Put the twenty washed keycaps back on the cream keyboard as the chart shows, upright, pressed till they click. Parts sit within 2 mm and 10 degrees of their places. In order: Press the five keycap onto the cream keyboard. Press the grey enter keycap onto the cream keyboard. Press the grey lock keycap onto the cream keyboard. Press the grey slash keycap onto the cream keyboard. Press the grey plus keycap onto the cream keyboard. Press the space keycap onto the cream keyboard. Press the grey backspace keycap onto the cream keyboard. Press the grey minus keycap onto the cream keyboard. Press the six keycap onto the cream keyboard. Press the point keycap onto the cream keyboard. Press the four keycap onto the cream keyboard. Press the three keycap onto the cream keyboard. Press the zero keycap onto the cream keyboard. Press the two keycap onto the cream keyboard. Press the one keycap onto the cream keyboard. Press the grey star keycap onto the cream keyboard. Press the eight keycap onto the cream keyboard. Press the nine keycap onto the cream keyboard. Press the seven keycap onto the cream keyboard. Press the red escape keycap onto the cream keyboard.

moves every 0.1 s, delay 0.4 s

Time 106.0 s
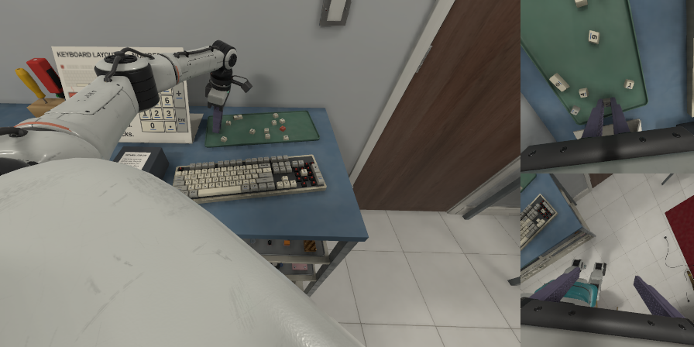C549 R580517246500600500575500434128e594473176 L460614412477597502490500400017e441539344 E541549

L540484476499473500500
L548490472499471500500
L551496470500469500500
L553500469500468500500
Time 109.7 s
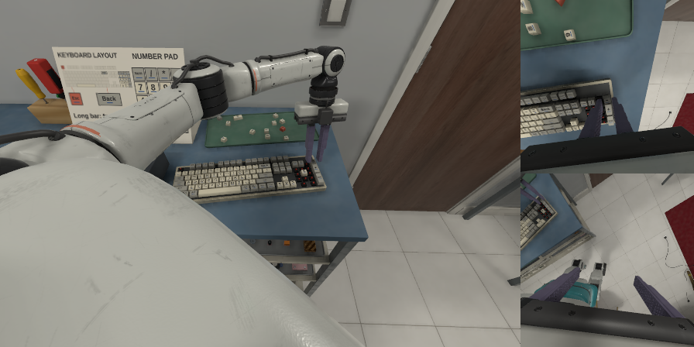C548 R580517246500600500575500434128e595473176 L543608364504597478599499513023e475542342 E541549

hold
hold
hold
hold
hold
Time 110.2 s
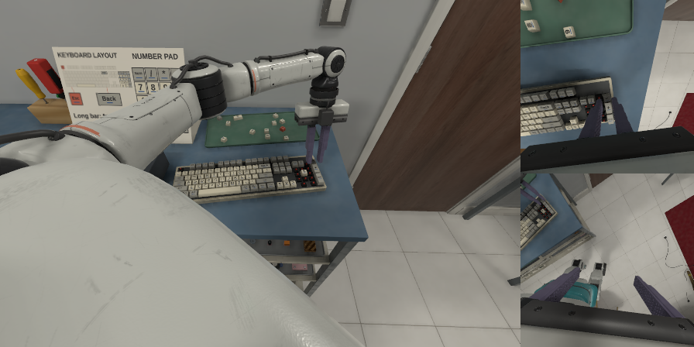C548 R580517246500600500575500434128e595473176 L543608363504597478599499513023e474542342 E541549

L500501500
L501505500
L501509500
L500508500
L500507499
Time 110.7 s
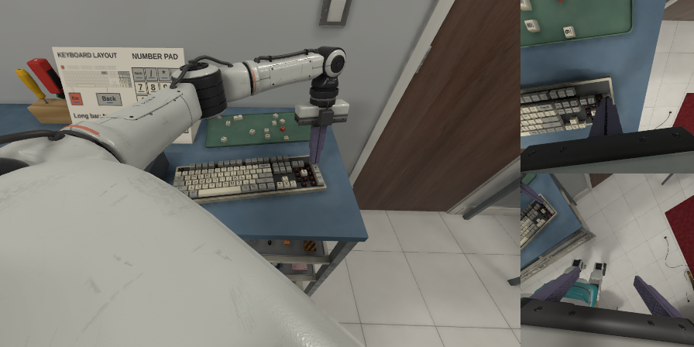C548 R580517246500600500575500434128e595473176 L543608363504597478599499513002e474542342 E541549

hold
hold
hold
L500494500500500500495
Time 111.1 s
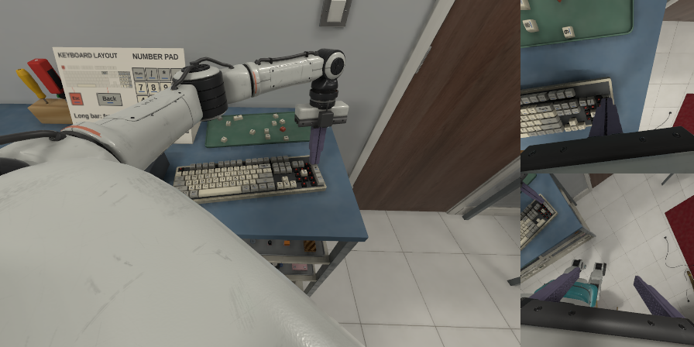C548 R580517246500600501575500434128e595473176 L543609363504597478599499513002e475543342 E541549

L498482502500499501523
L491479510501494500500
L482485518502489500500
L472492527504484501500e474492507
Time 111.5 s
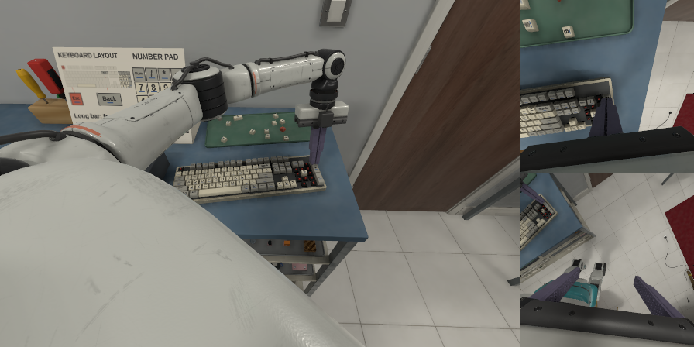C548 R580517246500600501575500434128e595474176 L543609363504597478599499513002e475542342 E541549

L465496534504480502500e470491506
L461498538504478502500
L459500540505477502500
L458500541505477503500
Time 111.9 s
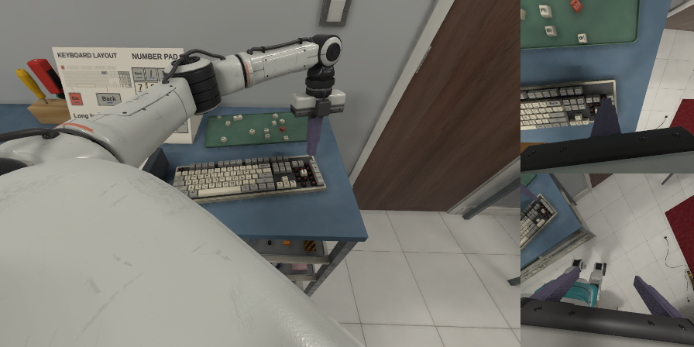C548 R580517246500600500575500434128e595473176 L537602369505598481597500525019e467538344 E541549

L457501541504477503500
L458503542504477504500
L459506540504477504500
L465511534504480504500
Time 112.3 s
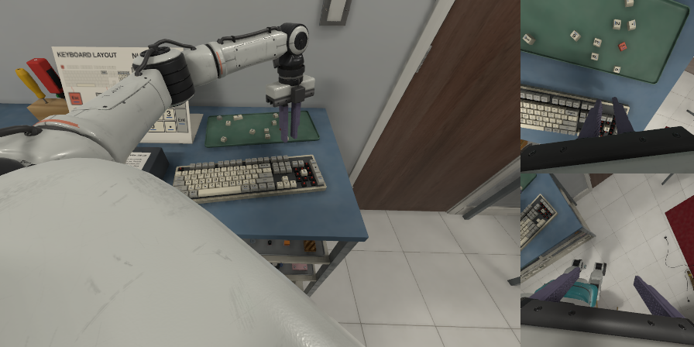C548 R580517246500600500575500434128e595473176 L520601385507599490583500556025e455537345 E541549

L472516527503483504500
L483517517502488503500
L492515509502492502500
L498509504
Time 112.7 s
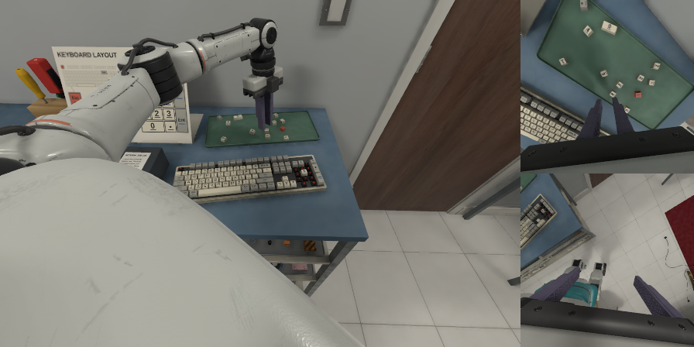C548 R580517246500600500575500434128e595473176 L501603403504600497559500581025e453537345 E541549

L500503501501499501500
hold
hold
L499509500500501500500
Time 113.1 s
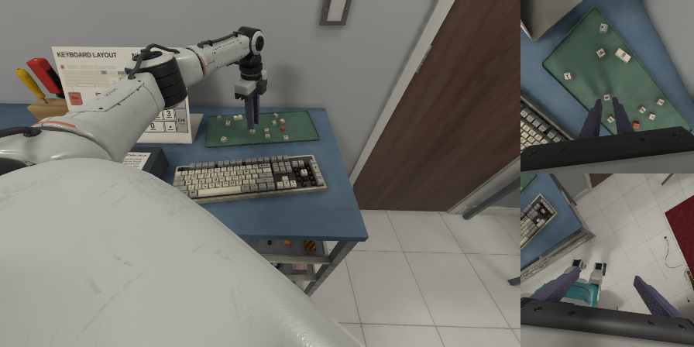C548 R580517246500600500575500434128e595473176 L495609409501600500544500590025e455539345 E541549

L499517500
L500516500499501500500
L500510500e503500499
L500506500
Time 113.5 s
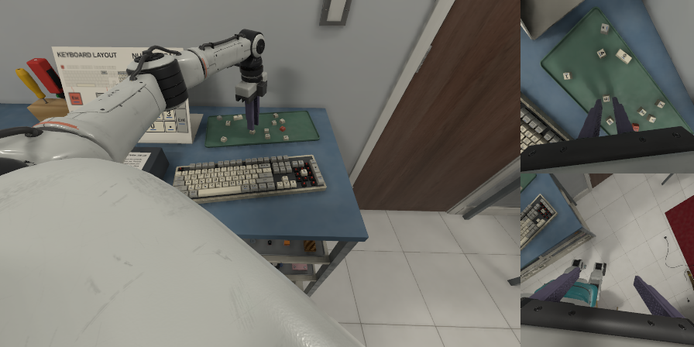C548 R580517246500600500575500434128e595473176 L495610409500600501544499590025e455540345 E541549

L500502500500500500484
L501501500
hold
hold
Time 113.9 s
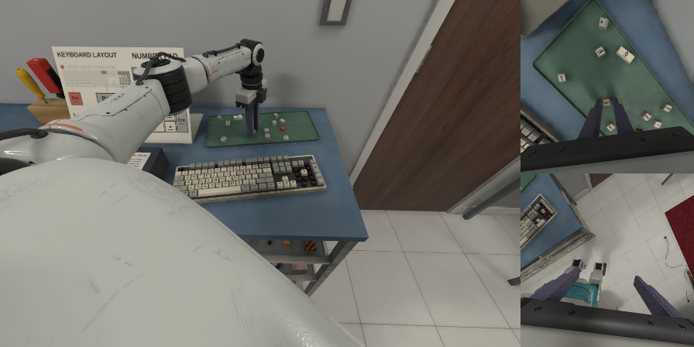C548 R580517246500600500575500434128e594473176 L494616409500600500545500589025e457541345 E541549

L500499500
L500490500
L500480500500501500500
L502477497500508500500
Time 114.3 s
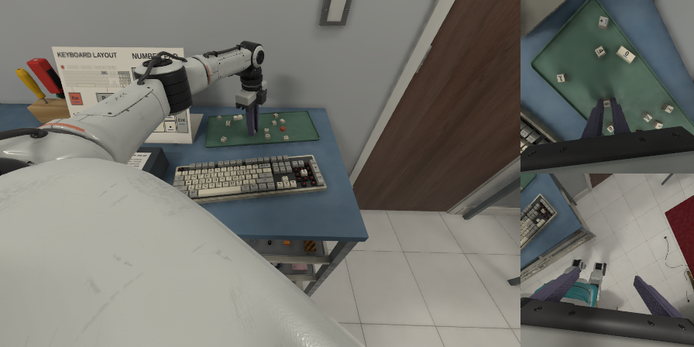C548 R580517246500600500575500434128e595473176 L494616409500600500545500589018e457541345 E541549

L505481494500516500500
L510483488500524500500
L515484481500530500500
L517486476499533500500
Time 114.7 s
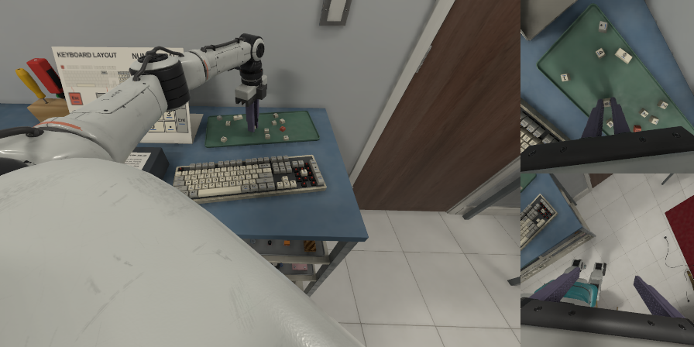C548 R580517246500600500575500434128e595473176 L495610409500600500550500587018e455538345 E541549

L520490473499534500500
L522494472499534500500e496495500
L522497472499534500500
L522498472499535500500
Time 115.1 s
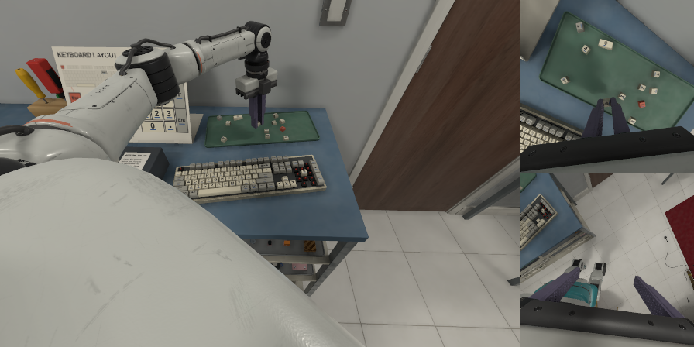C548 R580517246500600500575500434128e595473176 L501603402500600500582500558018e451536345 E541549

L522499472500535500500
L523500472500535500500
L522501471499534500500
L522501471499534500500
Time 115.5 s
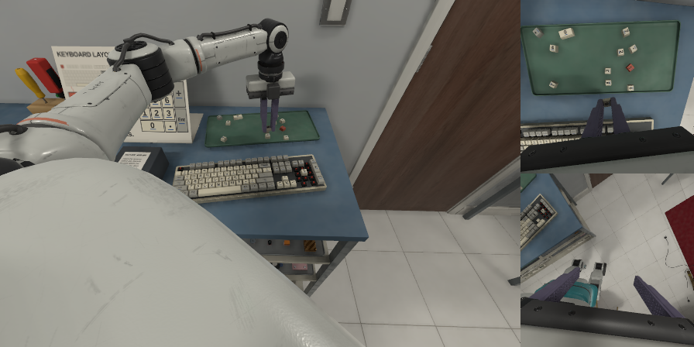C548 R580516246500600500575500434128e594473176 L510600389500600500600500508018e450535345 E541549

L522500472499535500500
L522500472499535500500e512498500
L522500472500534500500e513496500
L522501472500534500500
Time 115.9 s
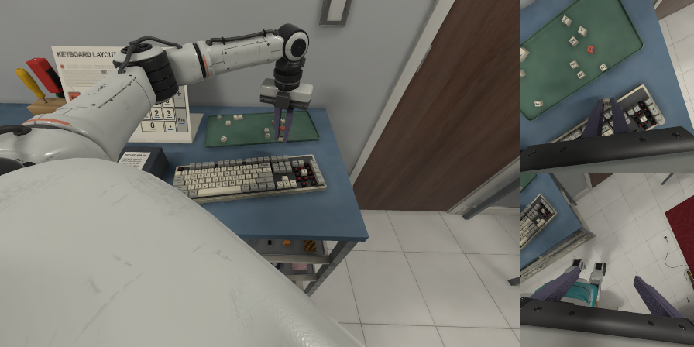C548 R580516246500600500575500434128e594473176 L520601377500600500590500456018e452536345 E541549

L522503473500534500500
L519505476499531500500
L515507481499525499500
L510508487500518499500
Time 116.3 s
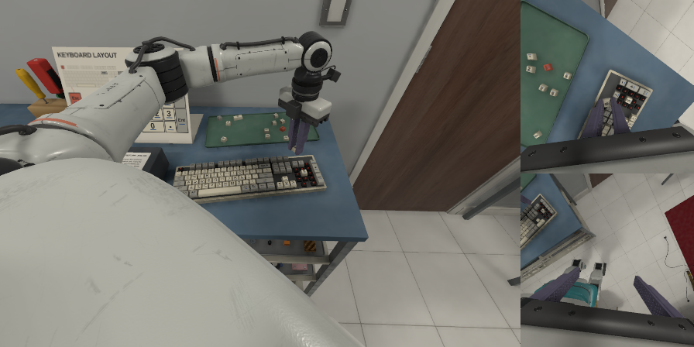C548 R580517246500600500575500434128e595473176 L530601364500600500555500417018e458536345 E541549

L506507492500512500500
L503504497500506500500
hold
hold
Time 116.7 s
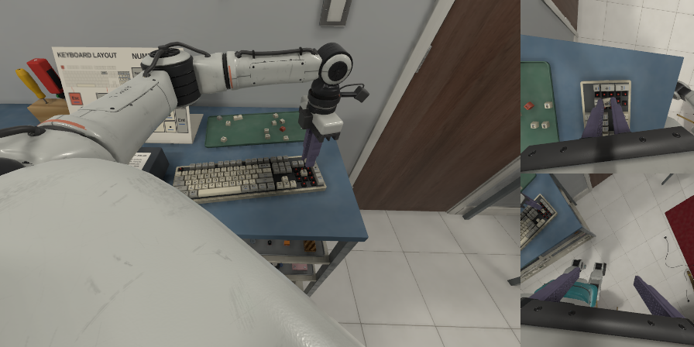C548 R580517246500600500575500434128e595473176 L537604356500600500519500402018e463538345 E541549

L499500500500500500500
L500500499
L501502499500501500500
L502504498
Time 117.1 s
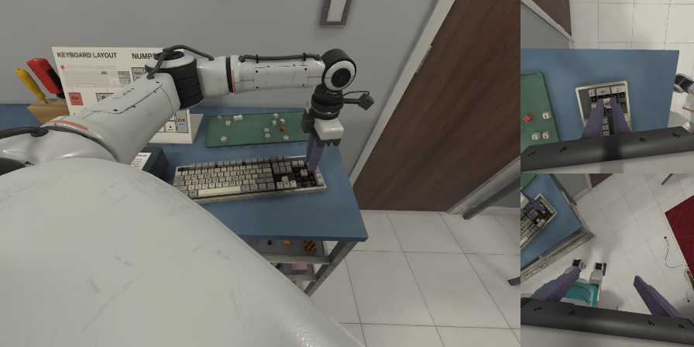C548 R580517246500600500575500434128e595473176 L538605355500600500514500401018e463538345 E541549

L502505499500501500500
L501505500
L500506500
L500507500
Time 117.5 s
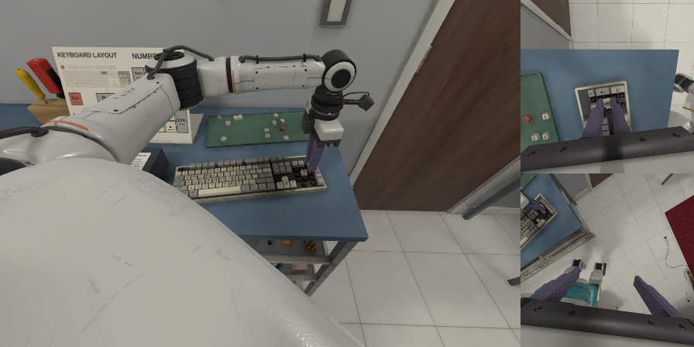C548 R580517246500600500575500434128e595473176 L538606355500600500513500401018e464539345 E541549

L500506500
L500503500500500500510
L500501500500500500505
hold
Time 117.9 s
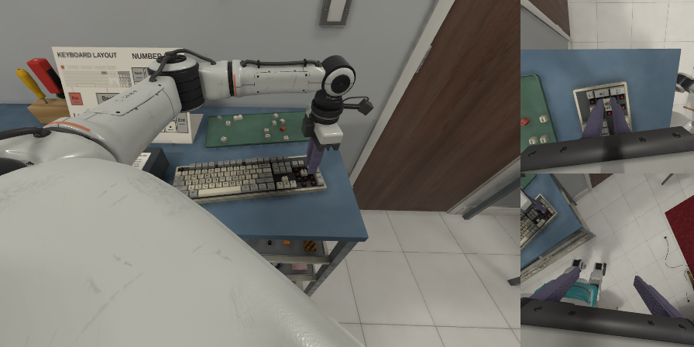C548 R580517246500600500575500434128e595473176 L538608354500600500512500401018e464540344 E541549

hold
hold
hold
hold
